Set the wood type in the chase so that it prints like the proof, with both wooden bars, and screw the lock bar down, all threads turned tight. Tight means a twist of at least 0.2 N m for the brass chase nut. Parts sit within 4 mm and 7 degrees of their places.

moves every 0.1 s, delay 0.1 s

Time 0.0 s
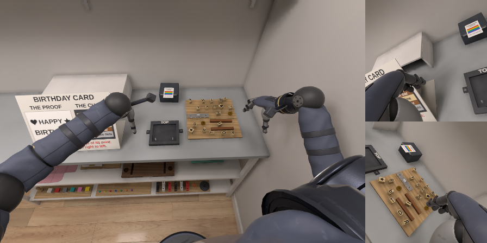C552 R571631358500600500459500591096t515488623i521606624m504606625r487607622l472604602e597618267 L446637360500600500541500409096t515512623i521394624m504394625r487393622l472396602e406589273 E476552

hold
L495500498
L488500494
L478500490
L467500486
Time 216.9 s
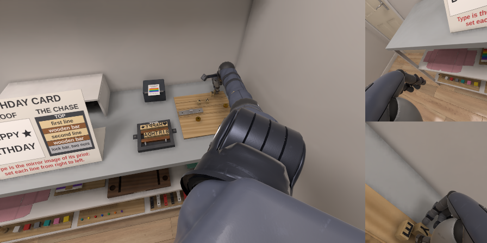C548 R547655450515599503481500598006t515532625i515563625m506543574r490540566l479539560e549597346 L351638249500600500587500451096t515512623i521394624m504394625r487393622l472396602e396583159 E440548

Rt500505500i501496500
Rt500503499i500497499
Rt500507497i500493497m500500498r500500498l500500498
Rt501511496i501489496m500500497r500500497
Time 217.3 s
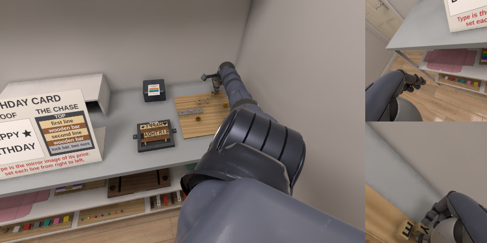C548 R547654450515599503481500598004t515534625i516562625m506543574r490540566l479539560e549597346 L351638249500600500587500451096t515512623i521394624m504394625r487393622l472396602e396583159 E440548

Rm500500497r500500497l501500497
Rm500500497r500500497
Rm500500497r500500497l501500498
Rm500500497r500500497l500500498
Rm500500497r500500497l500500498
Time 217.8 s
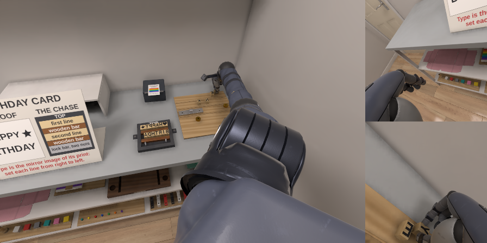C548 R547655450515599503481500598003t515534624i516561625m507543570r490540562l479539556e549597346 L351638249500600500587500451096t515512623i521394624m504394625r487393622l472396602e396583159 E440548

hold
R500499500m500500497r500501497l500501498
R500494500
R499487499t501511496m500500497l500501498
R495482497500497500500
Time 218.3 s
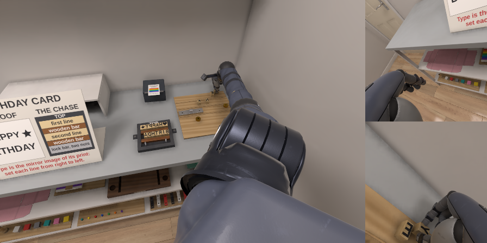C548 R547653450515599503481500598003t515534624i516561625m507544565r490541557l479540553e550597346 L351638249500600500587500451096t515512623i521394624m504394625r487393622l472396602e396583159 E440548

R488481495500493500500m500501498r500501499l500501499
R476486491500484500500
R465493488499476500500
R462498487499473500500r499502499
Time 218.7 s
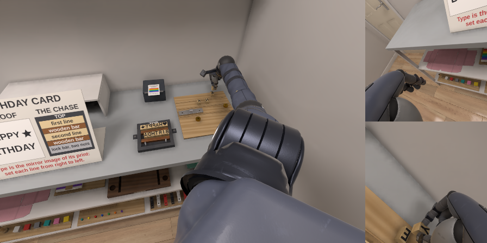C548 R539646447515599506463500593003t515535624i516561625m507545563r490541556l478541551e553598344 L350638249500600500587500451096t515512623i521394624m504394625r487393622l472396602e396583159 E440548

R462500487500472500500
R464504487500474501500
R468508488500479501500
R480514493500487501500
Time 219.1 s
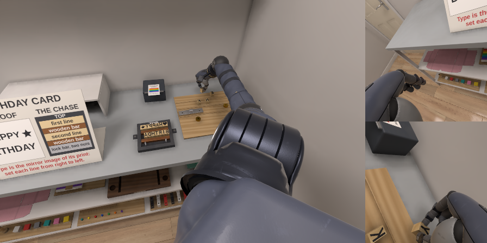C548 R523647441512599511430500572003t515535624i516561625m507545563r490543556l478542551e551600343 L351638249500600500587500451096t515512623i521394624m504394625r487393622l472396602e396583159 E440548

R493518498
R499516500
R500511500
R500505499
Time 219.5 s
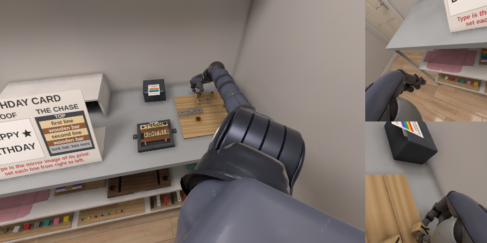C548 R519653440510599512425500566003t515535624i516561625m507545563r490543556l478542551e549601343 L351638249500600500587500451096t515512623i521394624m504394625r487393622l472396602e396583159 E440548

hold
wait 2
Rt501508498i501493498
Rt500503499i500498499
Rt500499500i500501500
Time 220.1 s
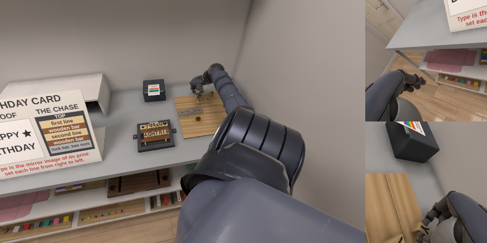C548 R519654440510599512425500566004t515534624i515561625m507545563r490543556l478542551e548602343 L351638249500600500587500451096t515512623i521394624m504394625r487393622l472396602e396583159 E440548

Rt500498500i500502500
Rt500497500i500502500
Rt500498500
Rt500497500m500500501r500499501l500500501
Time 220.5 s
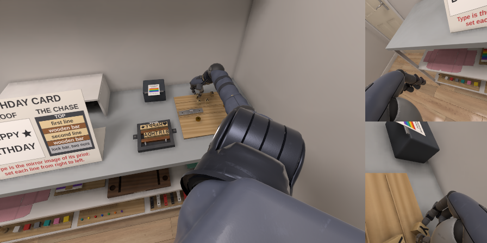C548 R519654440510599512425500566007t515532624i515564625m507545563r490543556l478542551e548602343 L351638249500600500587500451096t515512623i521394624m504394625r487393622l472396602e396583159 E440548

Rm500499505r500498504
Rt500498500m500497505r500499503l501498505
Ri500501500m499499506r500499506l501499503
Rr500499505
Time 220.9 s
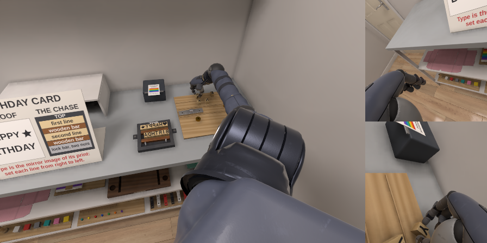C548 R519654440510599512425500566009t515529624i515565625m507542568r490541560l478540555e548602343 L351638249500600500587500451096t515512623i521394624m504394625r487393622l472396602e396583159 E440548

R500499500t500495500i499505500r500500504l500500502
R500493500t500493500i499506500m500500502r500500502
R500487500500502500500i500505500m500500502r500500502
R500487500499510500500m500500502l500500502
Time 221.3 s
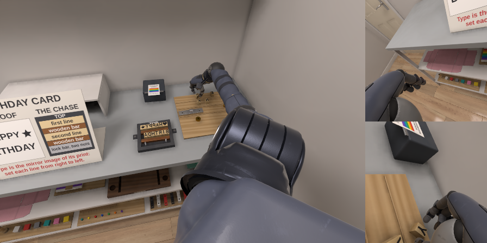C548 R519652440510599512426500567019t515523624i515571625m506543571r490541565l478540557e549601343 L351638249500600500587500451096t515512623i521394624m504394625r487393622l472396602e396583159 E440548

R501491500498519501500m500500502
R500494501498525502500r500500501
R500496501499527502500m500501502
R500497501499528502500l501499501
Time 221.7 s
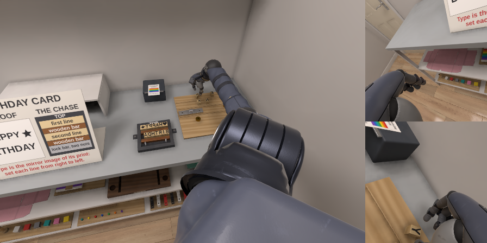C548 R519649440511599506453500588020t515522624i515572625m506543573r490541566l478540559e549604341 L351638249500600500587500451096t515512623i521394624m504394625r487393622l472396602e396583159 E440548

R500497501499528503500
R500497500499528503500
R500497500500528502500
R500497500500528502500
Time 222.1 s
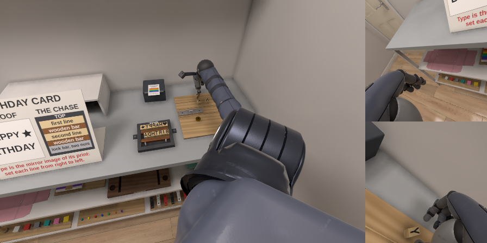C548 R519647440508600501490500599021t515522624i515572625m506544574r490540566l479539559e546606340 L351638249500600500587500451096t515512623i521394624m504394625r487393622l472396602e396583159 E440548

R500496500500528503500
R501497500500528503500
R501498500501528502500
R501498500501528502500
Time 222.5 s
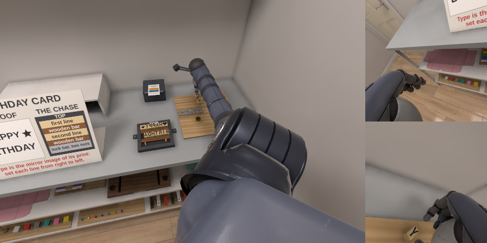C548 R520646440503600499538500593021t515522624i515572625m506544574r490540566l479539559e535608342 L351638249500600500587500451096t515512623i521394624m504394625r487393622l472396602e396583159 E440548

R501500500501526502500
R501503500501521501500
R501505500501514501500
R500504500500507501500
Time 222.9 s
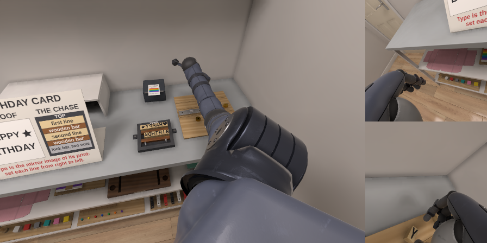C548 R520647440500600500564500577021t515522624i515572625m506544574r490540566l479539559e529606344 L351638249500600500587500451096t515512623i521394624m504394625r487393622l472396602e396583159 E440548

R500502500500502500500
hold
hold
R499506500
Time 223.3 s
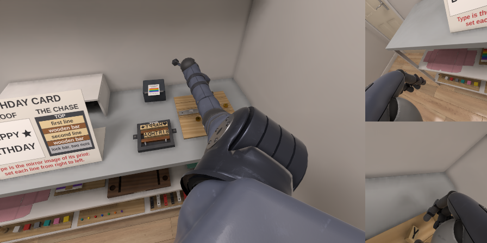C548 R520647440500600500567500575021t515522624i515572625m506544574r490540566l479539559e528606344 L351638249500600500587500451096t515512623i521394624m504394625r487393622l472396602e396583159 E440548

R498513501
R498514501
R499511500
R500508500
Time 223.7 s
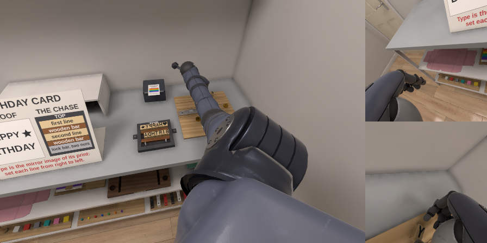C548 R519652441500600500566500575021t515522624i515572625m506544574r490540566l479539559e527606344 L351638249500600500587500451096t515512623i521394624m504394625r487393622l472396602e396583159 E440548

R500506500
hold
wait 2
Rt501504500i500496500
hold
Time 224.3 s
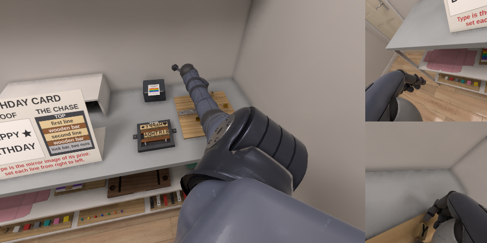C548 R519654441500600500566500575019t515523624i515571625m506544574r490540566l479539559e526606344 L351638249500600500587500451096t515512623i521394624m504394625r487393622l472396602e396583159 E440548

Rt500504500
Rt500503500i500496500
Rt500503500
Rt500503500i500496500
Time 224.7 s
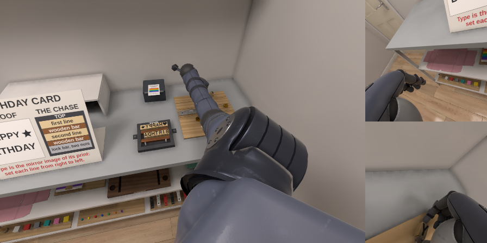C548 R519654441500600500566500575012t515528624i516566625m506544574r490540566l479539559e526606344 L351638249500600500587500451096t515512623i521394624m504394625r487393622l472396602e396583159 E440548

Rt500503500i500496500
Ri500497499
Rt500506498i500493498m500500497r500500498l500500498
Rt501510497i501490497r500500497l501500497
Rm500500497r500500497
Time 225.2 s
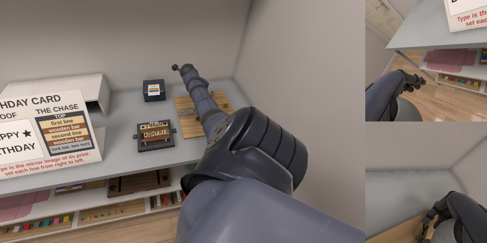C548 R519654441500600500566500575011t515529624i515565625m506544572r490540564l479539558e526606344 L351638249500600500587500451096t515512623i521394624m504394625r487393622l472396602e396583159 E440548

Rt501511497i502490497m500500497r500500497l501501497
Rm500500497r500500497
Rm500500497r500500497l500500498
Rm500500497r500500497l500500498
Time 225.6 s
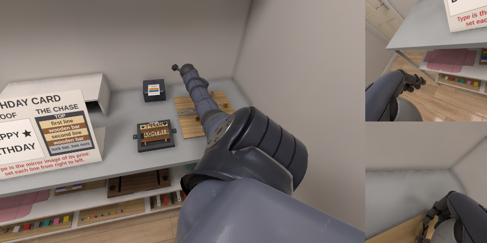C548 R519654441500600500566500575010t515529624i516565625m506544569r490540561l479540555e526606344 L351638249500600500587500451096t515512623i521394624m504394625r487393622l472396602e396583159 E440548

R500496500
R500490500m500500497r500501497l500501498
R498483497
R493478491500498500500m500500497l500501498
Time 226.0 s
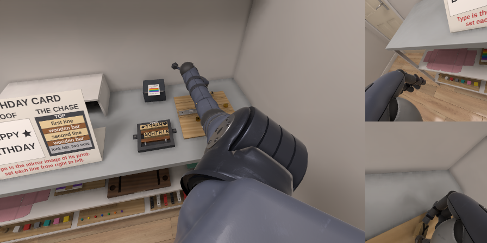C548 R519650440500600500566500575010t515529624i516565625m506544565r490541558l479541552e527606344 L351638249500600500587500451096t515512623i521394624m504394625r487393622l472396602e396583159 E440548

R484479482500495500500m500501498r500501499
R474484472500491500500
R467489465499488500500
R465492463499487500500r499501499l500501500e505517480
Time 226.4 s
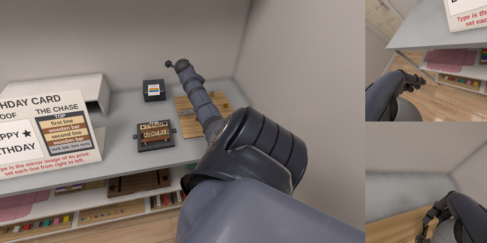C548 R510643431500600501559499581011t515529624i516565625m506545563r490542557l478541551e528611339 L350638249500600500587500451096t515512623i521394624m504394625r487393622l472396602e396583159 E440548

R465495463499486500500e505515481
R465496463499485500500e503514481
R464497462499485500500e502513482
R464498463500485500500
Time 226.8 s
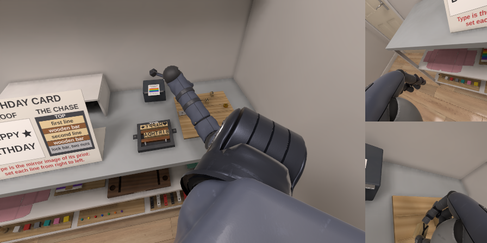C548 R493640412500600500537500593011t515529624i516565625m506545563r489542556l478542551e530620328 L350638249500600500587500451096t515512623i521394624m504394625r487393622l472396602e396583159 E440548

R465499463499484500500
R465500463499484501500
R465501463499484501500
R465502463500484500500
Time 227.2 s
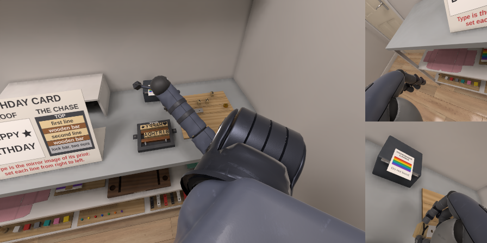C548 R480640398500600500517500599011t515529624i516565625m506545563r489542556l478542551e530623323 L351638249500600500587500451096t515512623i521394624m504394625r487393622l472396602e396583159 E440548

R465503463500485500500
R465504463499486500500e496505490
R467505464499487500500
R469507466499488501500
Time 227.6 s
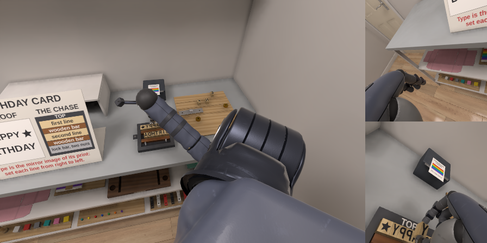C548 R462642379501600500492500600011t515529624i516565625m506545563r489542556l478542551e528627316 L351638249500600500587500451096t515512623i521394624m504394625r487393622l472396602e396583160 E440548

R473507471500491501500
R480506478500493500500
R487506486
R493509493500498501500
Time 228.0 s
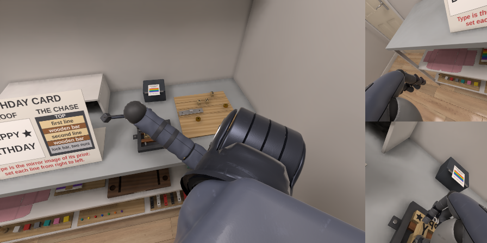C548 R453645369500600500481500598011t515529624i516565625m506545563r489542556l478542551e525629312 L351638249500600500587500451096t515512623i521394624m504394625r487393622l472396602e396583160 E440548

R497508498
hold
R501501500499500500500
R501500500
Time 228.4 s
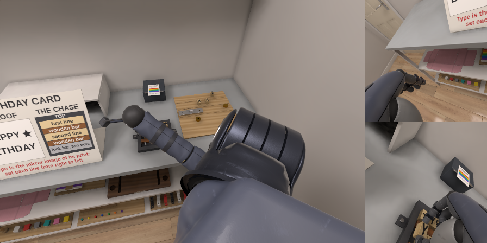C548 R452647368500600500480500598011t515529624i516565625m506545563r489542556l478542551e525629311 L351638249500600500587500451096t515512623i521394624m504394625r487393622l472396602e396583159 E440548

hold
hold
R501500499
R501501498500499500500
R501502499
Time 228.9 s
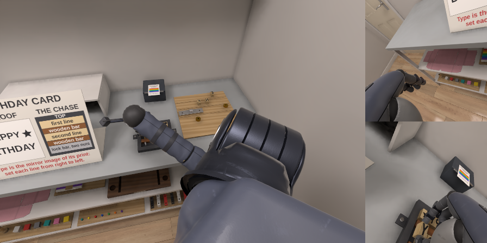C548 R453647368500600499480500598011t515529624i516565625m506545563r489542556l478542551e526629311 L351638249500600500587500451096t515512623i521394624m504394625r487393622l472396602e396583159 E440548

R500505500
R500508500
R501508500
R503506500
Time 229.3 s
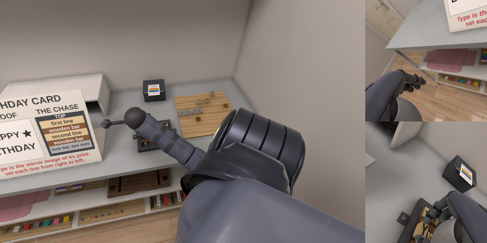C548 R453650368500600499479501598011t515529624i516565625m506545563r489542556l478542551e527629310 L351638249500600500587500451096t515512623i521394624m504394625r487393622l472396602e396583159 E440548

R503504500
R502503500
R501504500
R500505500
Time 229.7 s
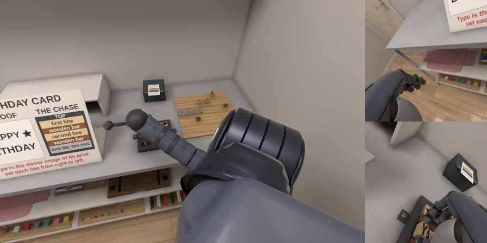C548 R454652368500600499479500598011t515529624i516565625m506545563r489542556l478542551e528630309 L351638249500600500587500451096t515512623i521394624m504394625r487393622l472396602e396583159 E440548

R500505500
R500505500
R500504500
hold
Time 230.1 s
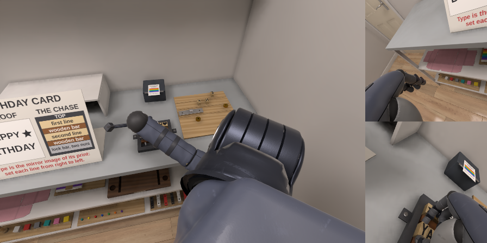C548 R454654368500600499479500598011t515529624i516565625m506545563r489542556l478542551e528630309 L351638249500600500587500451096t515512623i521394624m504394625r487393622l472396602e396583159 E440548

hold
Rt501508498i501492498
Rt500503500i500497500
Rt500499500i500501500
Rt500498500i500502500
hold
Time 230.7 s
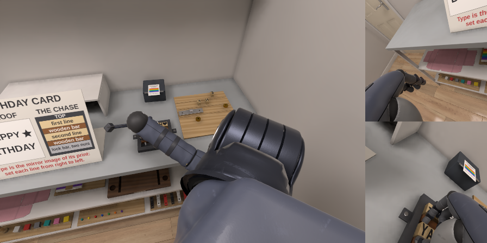C548 R454654368500600500479500598013t515527624i516566625m506545563r489542556l478542551e528630309 L351638249500600500587500451096t515512623i521394624m504394625r487393622l472396602e396583160 E440548

hold
hold
hold
R500499500i500501500
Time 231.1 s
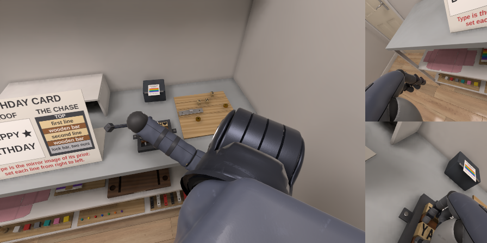C548 R454654368500600500479500598014t515527624i516567625m506545563r489542556l478542551e528630309 L351638249500600500587500451096t515512623i521394624m504394625r487393622l472396602e396583160 E440548

hold
R500499500t500499500m500499502r500499502l500499501
Rt500498500i500501500m500499506r500500504l501498503
Rm500498507r500499503l501498506
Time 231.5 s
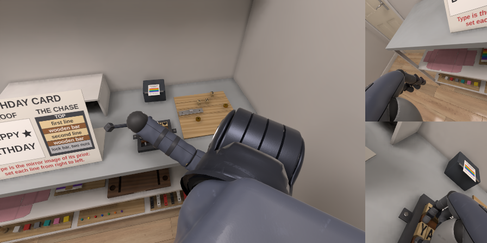C548 R454654368500600500479500598015t515526624i516568625m506544566r490542558l478541552e528630309 L351638249500600500587500451096t515512623i521394624m504394625r487393622l472396602e396583159 E440548

Ri499501500m500499507r500499506l500499504
R500498500m500500505l500500502
R501492500m500500502r500499505l500500502
R503486498m500501502r500500502
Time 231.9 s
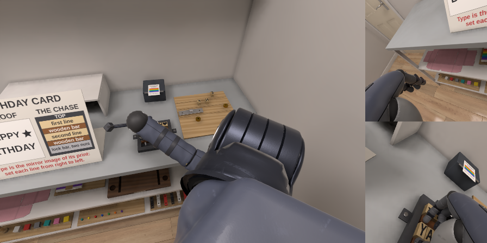C548 R454652368500600500479500598016t515525624i515569625m506543573r490540564l478540557e528630309 L351638249500600500587500451096t515512623i521394624m504394625r487393622l472396602e396583159 E440548

R513487488r500500502e512500498
R522492480l501500501e522501491
R517496485
Rl501500501
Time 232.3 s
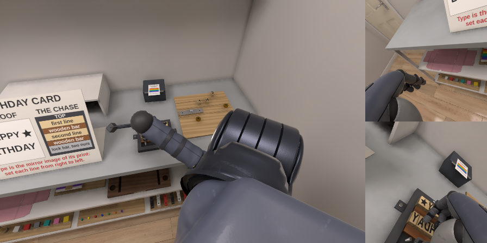C548 R460648362499600500479500598016t515525624i515569625m506543574r490540566l479540558e534630307 L350638249500600500587500451096t515512623i521394624m504394625r487393622l472396602e396583160 E440548

R500500500500501499500
R499501501l500499501
R500501500500500500500
hold
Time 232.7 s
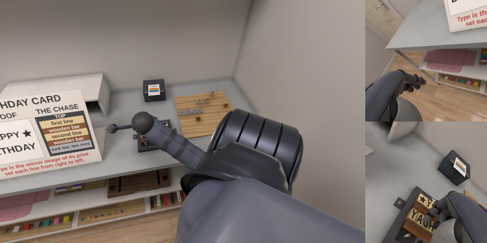C548 R461648362500600500480500598016t515525624i515569625m506544574r490540566l478539559e535630306 L351638249500600500587500451096t515512623i521394624m504394625r487393622l472396602e397583159 E440548

hold
R515500487t500494500i500505500
R528501475t500492500i500508500
R526506477
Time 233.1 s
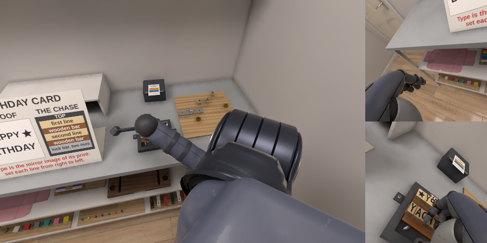C548 R467649356500600500480500598023t515520624i515574625m506544574r490540566l478539560e541630301 L351638249500600500587500451096t515512623i521394624m504394625r487393622l472396602e397583159 E440548

R516513485
R506515494
R501514499
R500511500
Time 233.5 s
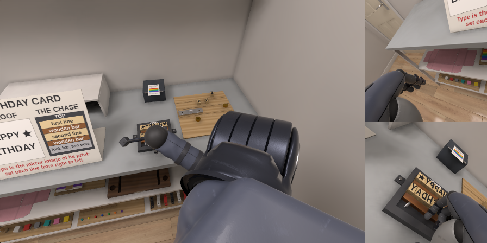C548 R471654353500600500480500598028t515517624i515577625m506544574r490540566l478539560e546630297 L350638249500600500587500451096t515512623i521394624m504394625r487393622l472396602e396583160 E440548

R500507500
R500503502
R499501505
R498500507
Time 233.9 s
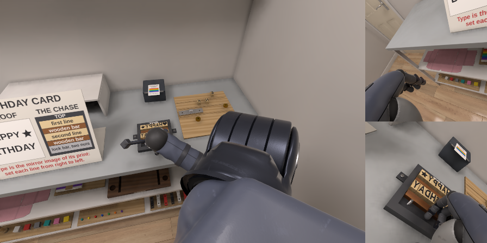C548 R471656354500600500480500598028t515517624i515577625m506544574r490540566l478539560e547630296 L350638249500600500587500451096t515512623i521394624m504394625r487393622l472396602e396583160 E440548

R498500507e499499507
R499499506e499499507
R500499505e499499504
R500500503e499499502
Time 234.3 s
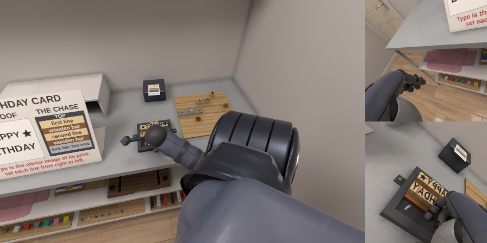C548 R470656356500600500480500598028t515517624i515577625m506544574r490540566l478539560e546630298 L351638249500600500587500451096t515512623i521394624m504394625r487393622l472396602e396583159 E440548

hold
R500500499
R500500498
hold
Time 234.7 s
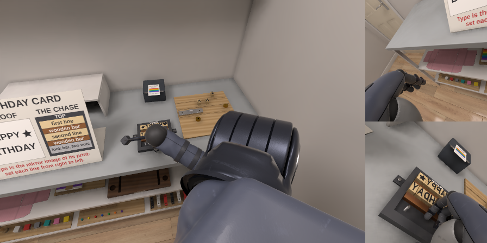C548 R470656356500600500480500598028t515517624i515576625m506544574r490540566l478539560e546630299 L351638249500600500587500451096t515512623i521394624m504394625r487393622l472396602e396583159 E440548

R501500499
R501500499
hold
R500499500t500504500i500496500
R500493500t500512500i500489500
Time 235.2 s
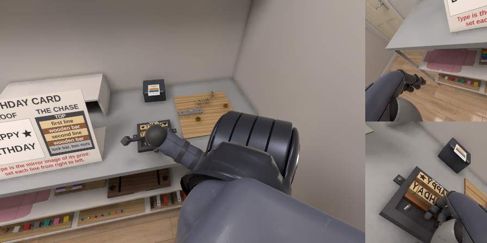C548 R470656356500600500480500598028t515517624i515577625m506544574r490540566l478539560e546630298 L351638249500600500587500451096t515512623i521394624m504394625r487393622l472396602e396583160 E440548

R501486501i500489500
R505480507t500502500i500498500r500500499
R510477515t501506499i501494499m500500498r500500497l501501498
R519479526t500499500i500499500m500500501r501500500l501500500
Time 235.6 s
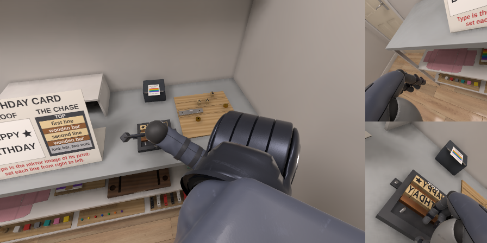C548 R472650358500600500480500598014t515526624i515568625m506544574r490540566l478539559e546629302 L351638249500600500587500451096t515512623i521394624m504394625r487393622l472396602e396583160 E440548

R527485536t500502500i500496500m499500500r501500500
R531489541t500500501i500499501m500500501r500500501
R531492542t500501500i500498500e517488518
R531495541t501507499i501493498m500500498r499500498l500501498e516487517
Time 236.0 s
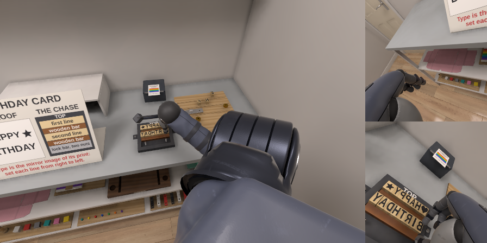C548 R483643374500600500480500598010t515529624i515564626m506544574r490540566l479539559e552624310 L350638249500600500587500451096t515512623i521394624m504394625r487393622l472396602e396583159 E440548

R531497541t500501500i499500500m500500501r500500501l500500501e513488514
R530498542501501500500m500500501r500500501l500500501e511488513
R530501541t499497501
R530504539i500501500
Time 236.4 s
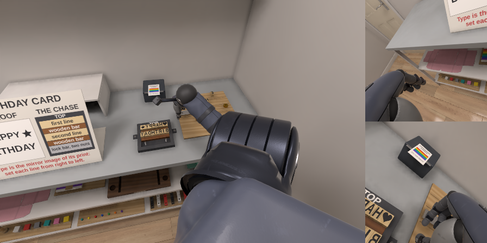C548 R497642393500600500480500598008t515530624i515564625m506543574r490540566l479539560e558619316 L350638249500600500587500451096t515512623i521394624m504394625r487393622l472396602e396583159 E440548

R528506536
R522507529
R515507521
R509507512
